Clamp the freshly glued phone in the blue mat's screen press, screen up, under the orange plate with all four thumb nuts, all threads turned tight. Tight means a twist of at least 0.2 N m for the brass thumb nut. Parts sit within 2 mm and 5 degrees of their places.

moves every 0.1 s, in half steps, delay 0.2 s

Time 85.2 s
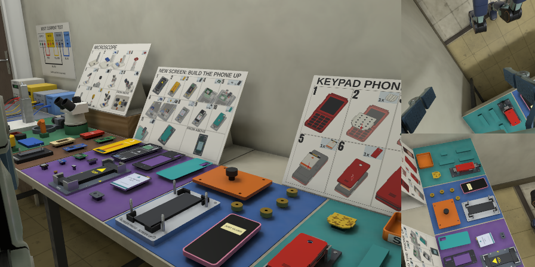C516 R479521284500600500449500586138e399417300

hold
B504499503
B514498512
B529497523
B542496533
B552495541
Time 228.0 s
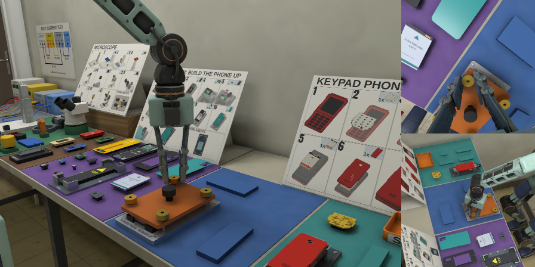C516 R486574433500600500600500493025e424449404

R500500500501602498500
R500500500500582500500
R500500500498554499500
R500500500498526499500
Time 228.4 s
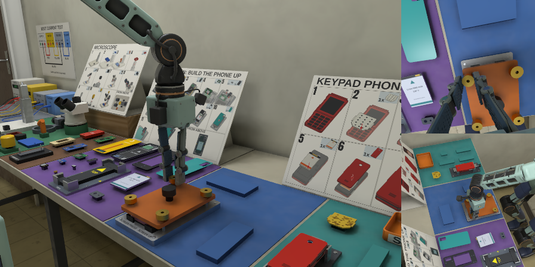C516 R486574433500600500567500426025e418454408

R500500500500508500500
hold
hold
R500500500500480500514
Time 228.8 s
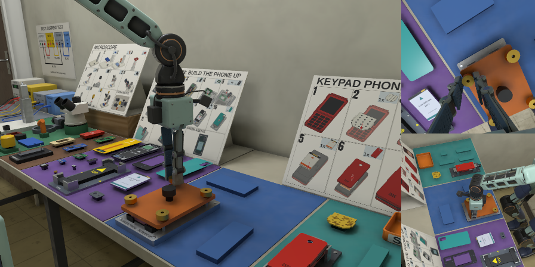C516 R486574433500600500553500415025e417455408

R500500500500454500500e506492495
R500500500500426500500
R501500498500404500500
R501500498502396501500
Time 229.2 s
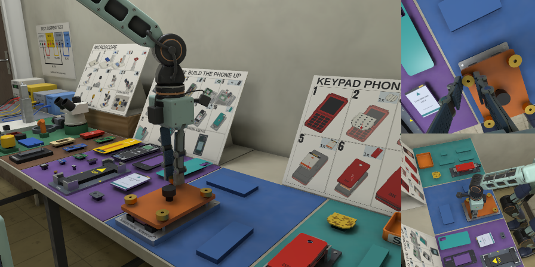C516 R486574433500600499578499437039e419453407

R500500500502392501500
R500500500500390500500
R500498500500392500500
R499498502500394500500
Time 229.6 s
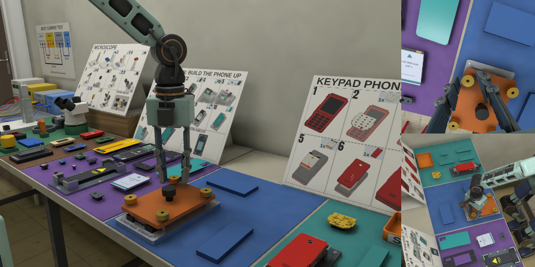C516 R486574433500600500600500502039e426447402

R500500500500394500500e527484481
R500500500502394501500
R500500500499394502500
R502500501500394500500
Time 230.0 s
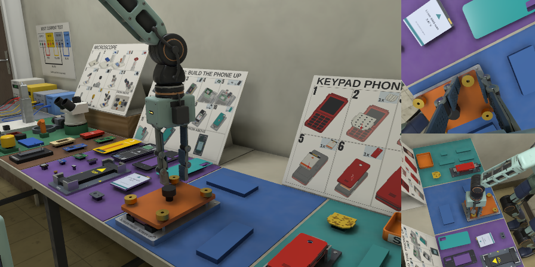C516 R486574433501600500560500580039e432443398

R500500500500392500500
R501498498499392502500
R500500500499392502500
R500500500502392501500
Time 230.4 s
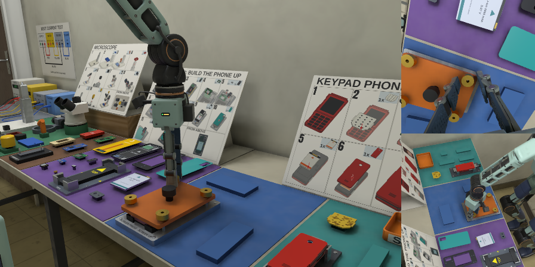C516 R486574433501600500495500600039e439440393

R498500499502394501500
R500500500500394500500e526496483
R502500501500392500500
R500500500500390500500
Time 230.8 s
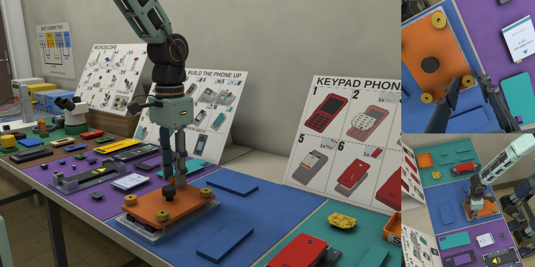C516 R486574433500600500418500558039e446439389

R500500500500394500500
R500500500499394502500
R500500500499394502500
R500500500500394500500
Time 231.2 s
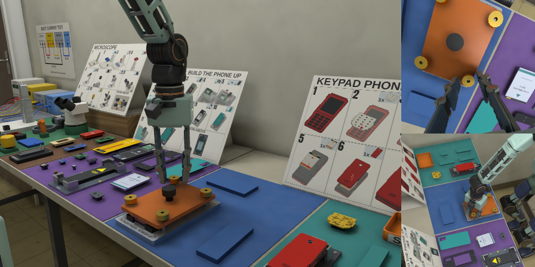C516 R486574433501600500401501490039e453438384

R498500499500394500500
R500500500500392500500
R500500500500394500500e526504483
R500500500499394502500
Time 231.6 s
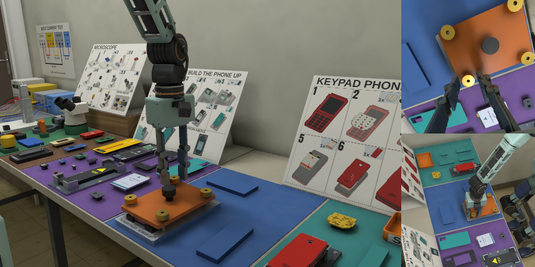C516 R486574433500600500438500421039e460438380

R498500499499392502500
R501500498500392500500
R500500500502392501500
R500500500499392502500
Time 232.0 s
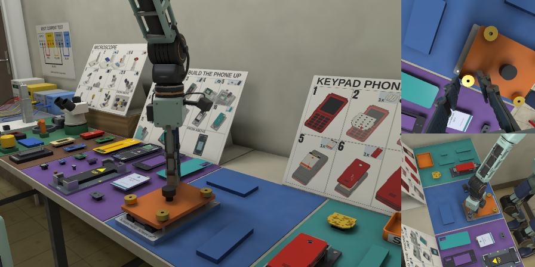C516 R486574433500600499514499401039e466440376

R500500500499398502500
R500502500500420500500
R500502500500448500500e511504493
R500500500500474500500
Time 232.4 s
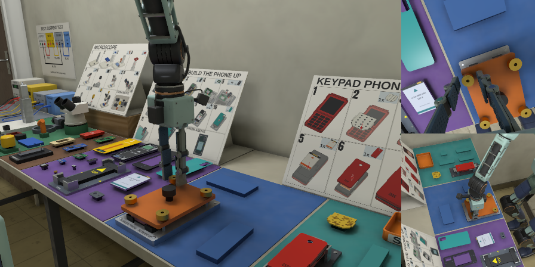C516 R486574433500600500579500439039e473442372

hold
hold
hold
R500500500500522500461
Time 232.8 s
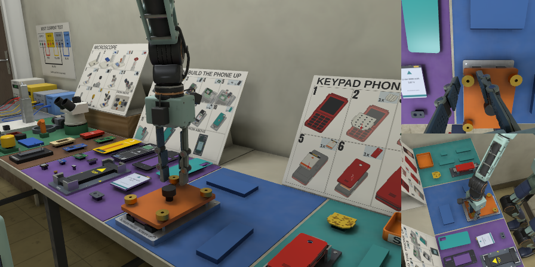C516 R486574433501600499589499454039e473442371

R500500500500546500500
R500500500500576500500
R499500502500596500500
R500500500500606500500
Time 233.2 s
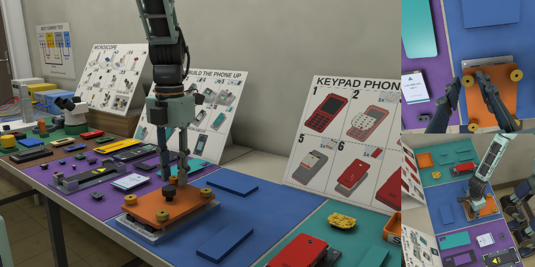C516 R486574433500600499575499434027e471441373

R500500500501608498500
R500498500501606498500
R500498500500608500500
R500498500500608500500
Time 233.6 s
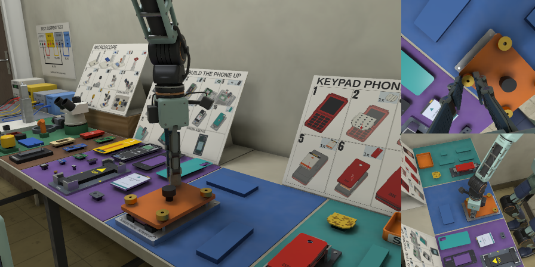C516 R486574433500600500497500400024e464439377

R500498500501608498500e463494524
R500498500499608497500
R500500500498608499500
R501500498500606500500
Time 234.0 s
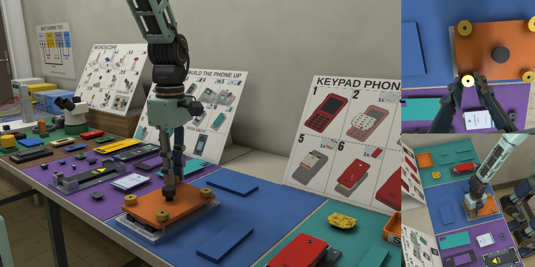C516 R486574433500600500425500434024e457438382

R501500498501608498500
R501500498498608499500
R501500498498608499500
R501500498498608499500
